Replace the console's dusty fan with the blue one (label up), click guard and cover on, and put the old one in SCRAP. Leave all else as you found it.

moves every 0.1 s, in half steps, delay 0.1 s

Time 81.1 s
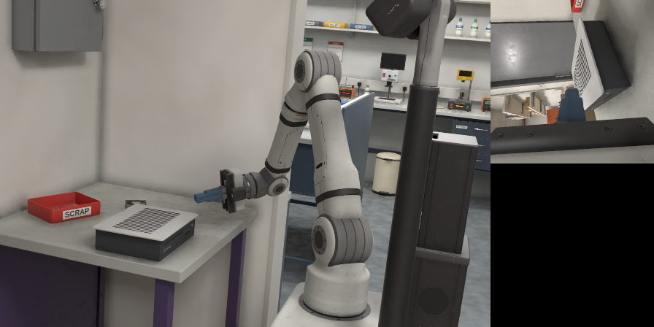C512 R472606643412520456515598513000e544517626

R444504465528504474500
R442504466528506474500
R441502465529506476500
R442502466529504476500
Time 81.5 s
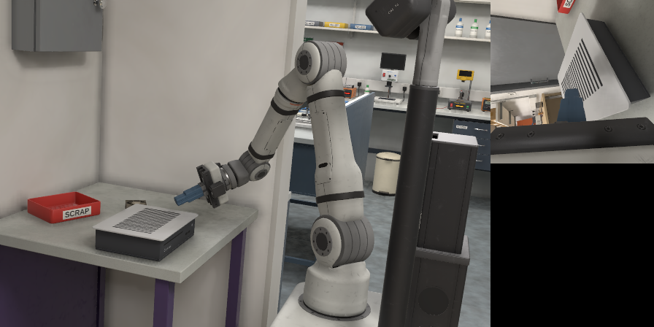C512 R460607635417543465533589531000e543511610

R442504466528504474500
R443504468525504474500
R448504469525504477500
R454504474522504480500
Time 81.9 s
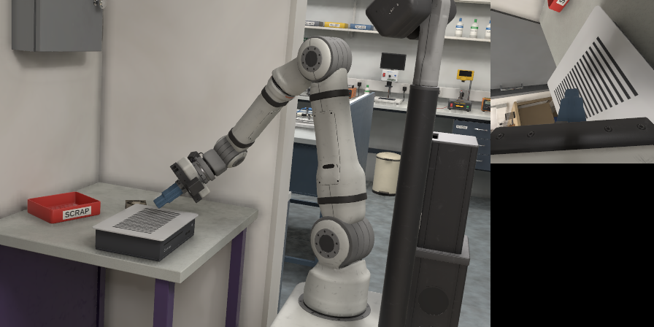C512 R449609628426562476548575545000e543508599

R470514482516502485500
R483524491509502492500
R493522498
hold
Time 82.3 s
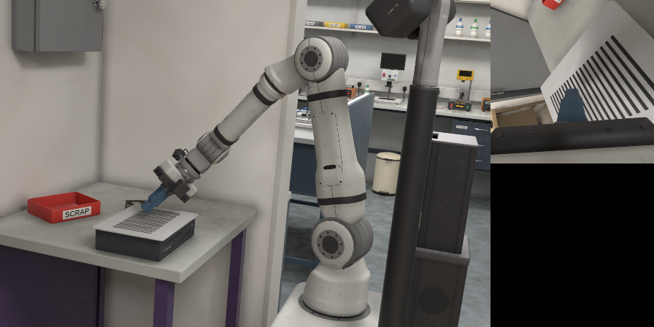C512 R443612625431571484556565551000e541508596

hold
hold
R500500500
R500504500
R500508500
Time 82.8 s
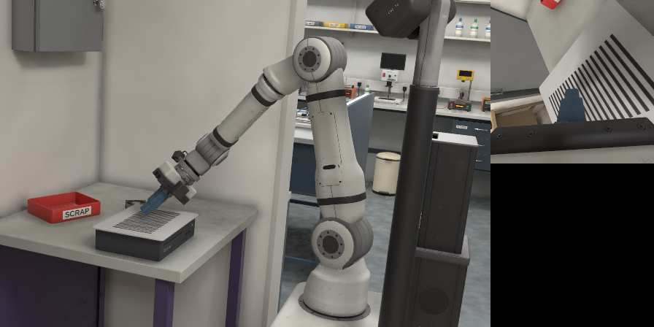C512 R443613625431571485556565551000e540508596

R500510500
R501510499
R501510499
R501508501
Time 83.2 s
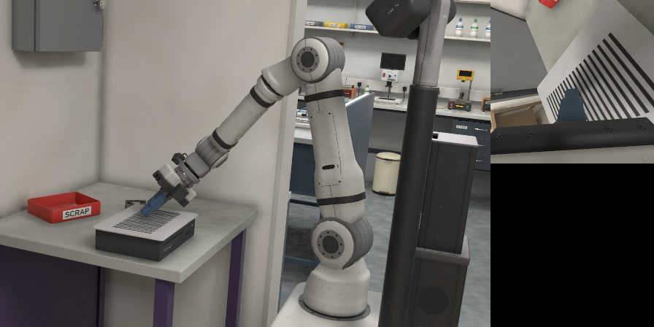C512 R443614625431571484556565551000e539509597

R503506503
R506504503
R507502502
R506506500
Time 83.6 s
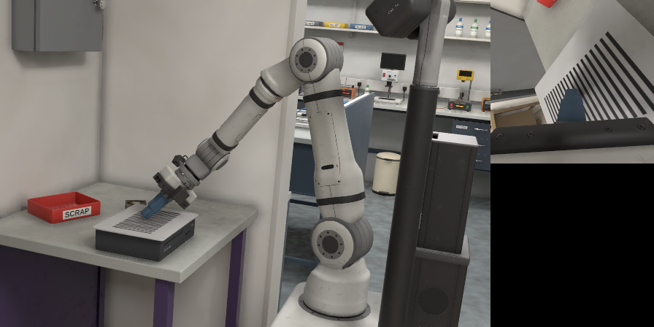C512 R444615625431571484555566551000e539509597

R504510502
R503514500
R504518502
R504522502
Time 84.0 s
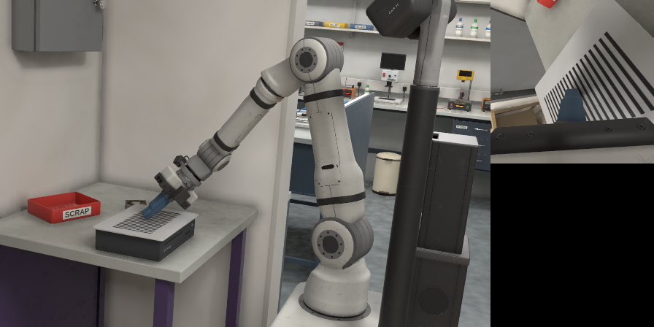C512 R444615625430570484555566551000e539509598

R504526502
R499500501500500500500
R501500501500500497500
R501500501502500496500
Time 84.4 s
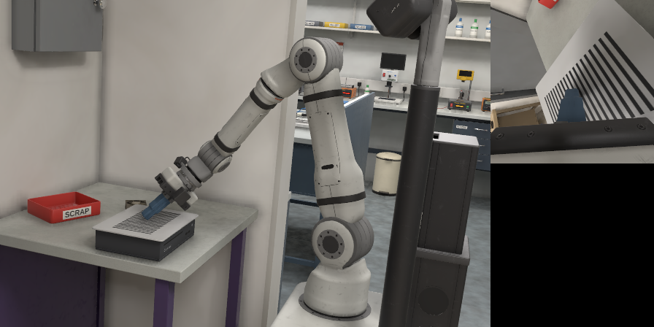C512 R444616625429569484554567551000e539509598

hold
hold
hold
R508474500500500497500
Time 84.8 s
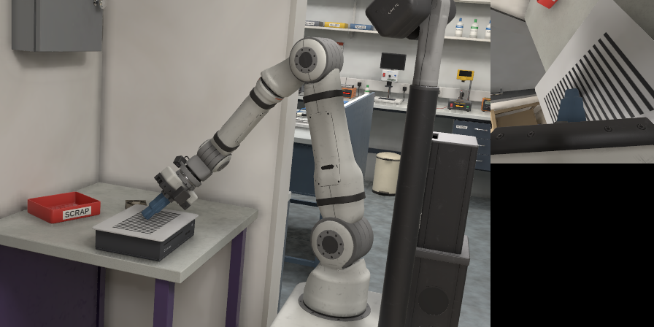C512 R444616626430570484555566551000e539509598

R513444502501500499540
R511412503503500500540
R505402509504502502540
R492422529513510505540
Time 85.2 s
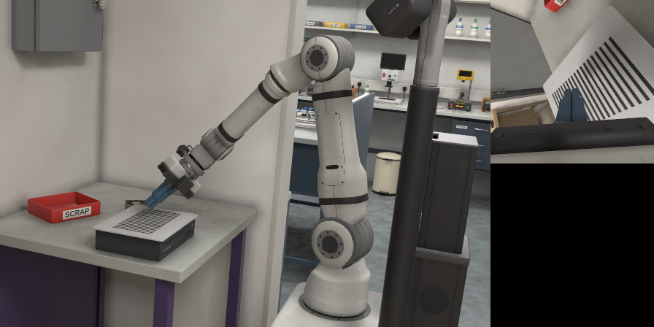C512 R446606626431570485555566552005e546507593

R484454550521520511540
R474486564526524511540
R474500567529526508540
R476508568531526501537
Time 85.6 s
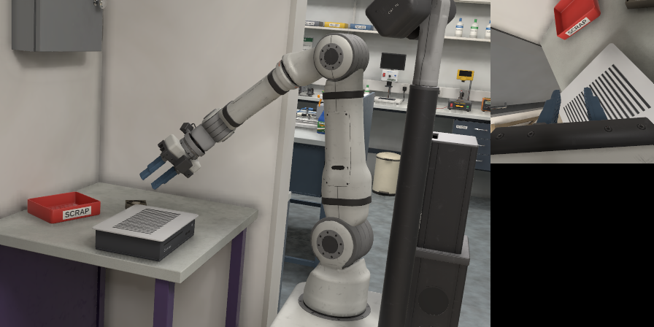C512 R443595634426567501557562553041e551506589

R477512570530528497500
R478516571530528491500
R480518570529528487500
R480522570526528484500
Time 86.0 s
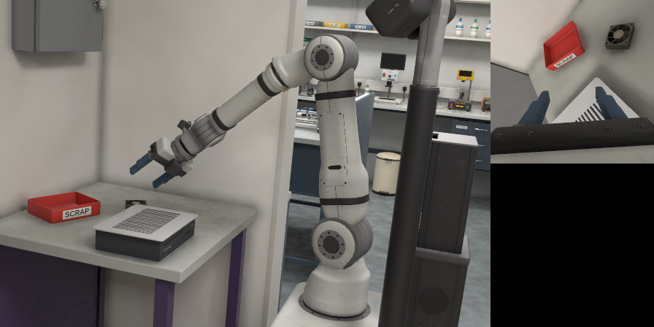C512 R438597648430565528568550553077e545507592

R481524569523528481500
R484528566519528477500
R484530563517526474500
R486534562515526472500
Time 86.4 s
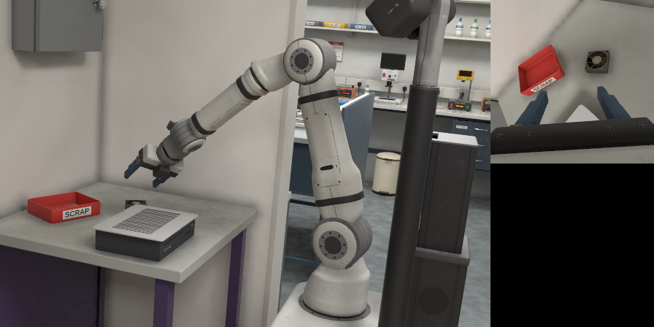C512 R434602662446566551583532546078e534510597

R487536560511526471500
R489536556507526472500
R491534549504524475500
R493528536504518480500
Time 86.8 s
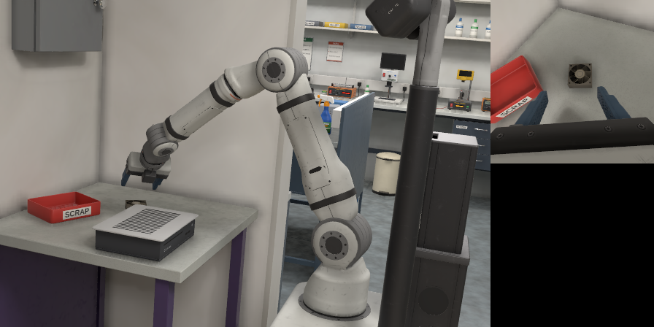C512 R432609674470570564594511532078e519517603

R495518524501512486500
R498508513
R500502506500504497500
hold
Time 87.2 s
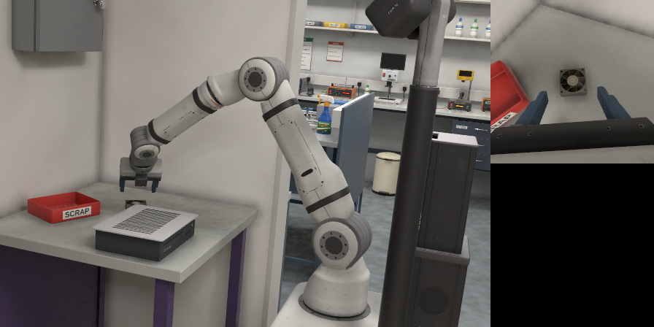C512 R430614680484573567597500523078e511522607

hold
hold
R498514510
R495530524
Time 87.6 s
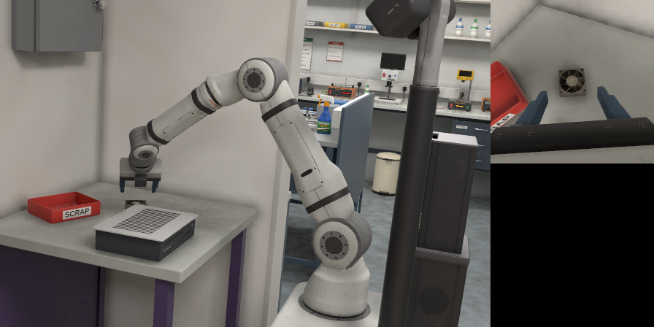C512 R430614680485572567598500522078e511522607

R491546535
R490550539
R491546535
R493536531
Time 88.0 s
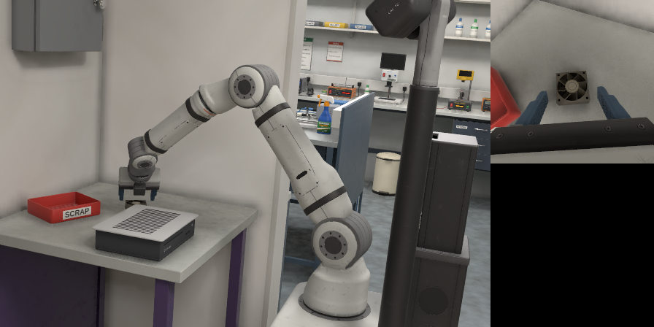C512 R429623687485572567598500522078e506527611

R496526525
R496522520
R497512511
hold
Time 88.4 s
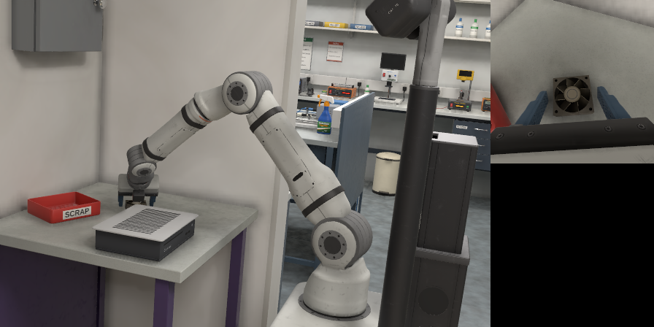C512 R428628692485572567598500522078e502531615

R501498501
R501500501500498500460
R500500500500498500460
R501500499500500500460
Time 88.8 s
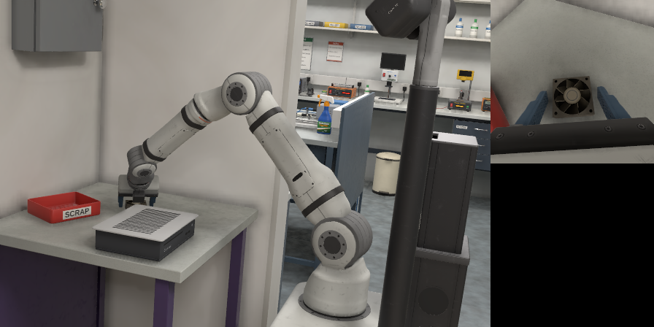C512 R428629692484572567597500523078e502532616

R501498499500500500460
R500500500500500500460
R500500500500500500460
R500496500500500500490
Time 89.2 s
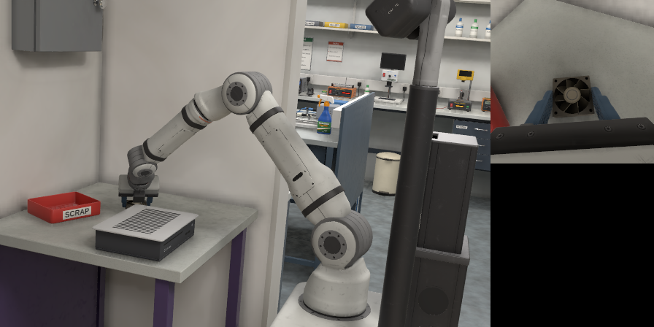C512 R428629692484572567597500523059e502532616

R500478500500500500490
R500460500500500500490
R500452500
R500460500
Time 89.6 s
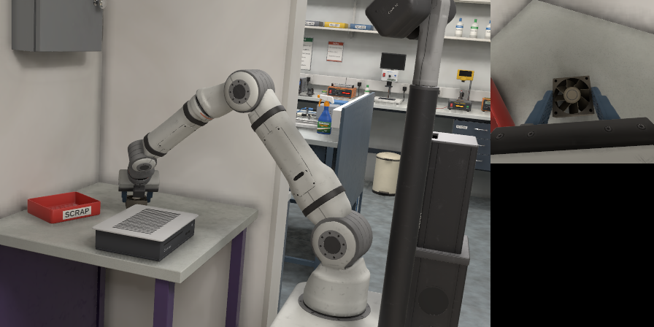C512 R428624692484572567597500523059e504530615

R500476500
hold
hold
hold
hold
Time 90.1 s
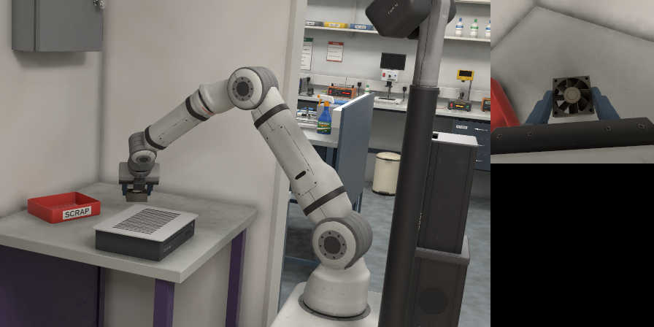C512 R427620692484572567597500523059e506528614

hold
R479490492501494501500
R455478484501486501500
R428470471500478500500
R412470464500474500500
R401474460500470500500
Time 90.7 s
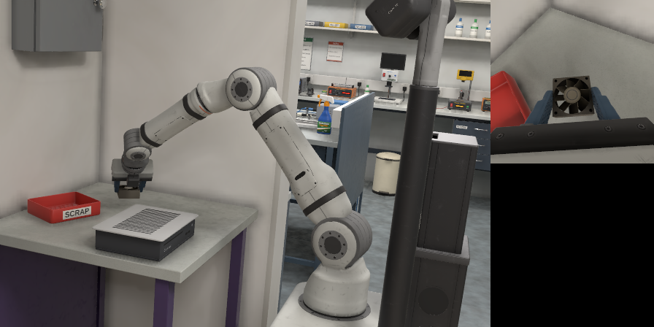C512 R420616689479572566595500531059e504529613

R397480459500468500500
R396488460500466500500
R396496457500466500500
R401504460500470503500
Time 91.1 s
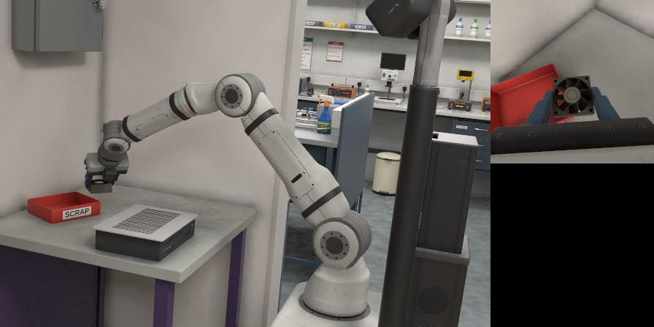C512 R399612681465572560586499551059e498534611

R412510464500472503500
R435512473500478500500
R456510481500486500500
R478506491
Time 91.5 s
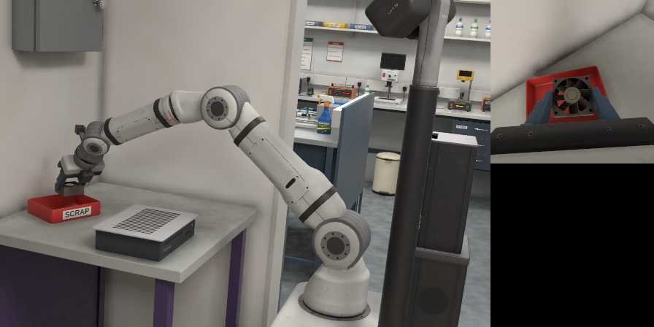C512 R381614673454572552575500566059e490541611

hold
R500498500500498500500
hold
hold
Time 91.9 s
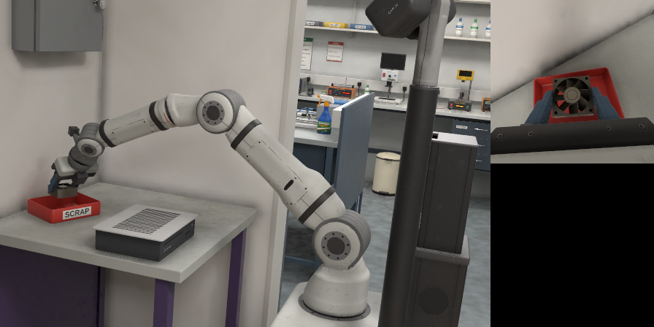C512 R378615672453572550573500568059e488543611

hold
R507520502
R511540501
R511554501
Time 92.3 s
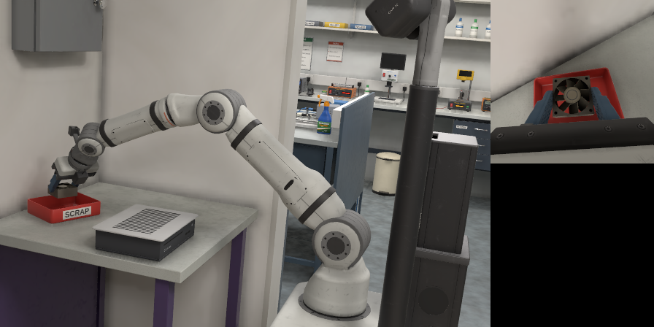C512 R379615672453572550573500569059e488543611

R504550499
R501540499
R500530500
R500516500
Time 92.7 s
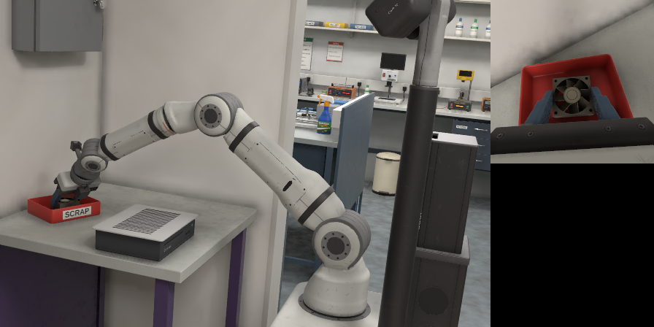C512 R380626672453572550573500569059e487545612

hold
hold
R501502499500500500510
hold
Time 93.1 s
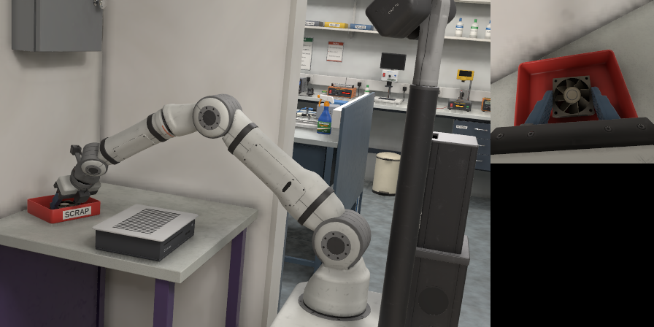C512 R380628672452572550573500569059e486546612

hold
hold
hold
hold
R503486497
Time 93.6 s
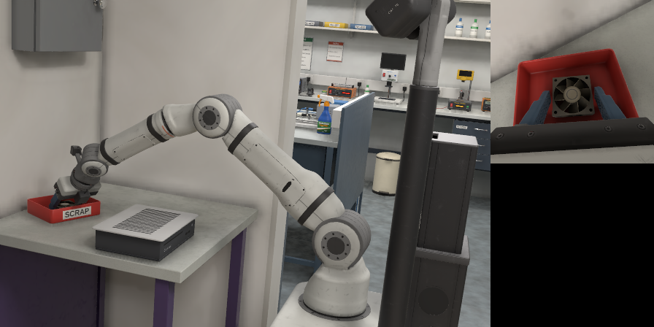C512 R380628672452572550573500569069e486546612

R510464491
R519438480500500500531
R527418470
R531406466
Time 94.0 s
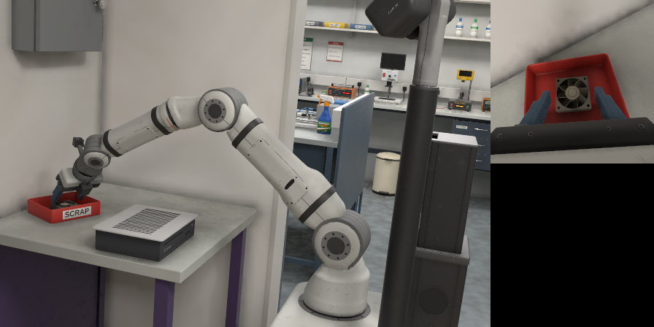C512 R383620670452572550573500569072e489542610

R536400465
R536404465
R533412465
R527428470
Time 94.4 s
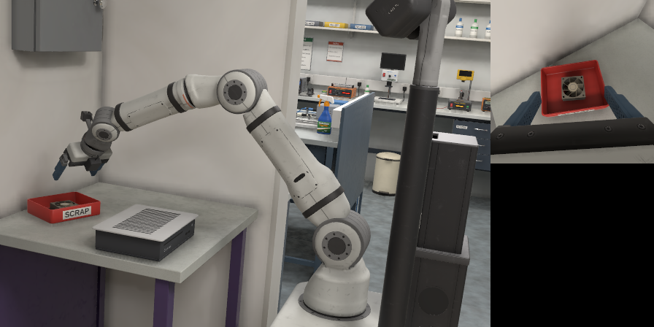C512 R390600662452572550573500569100e499530604

R519446480
R512468489
R504486496
hold
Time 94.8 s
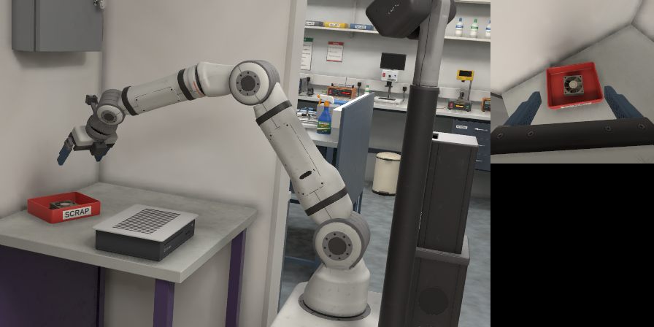C512 R393591659452572550573500569100e506524601

R500500500
hold
hold
hold
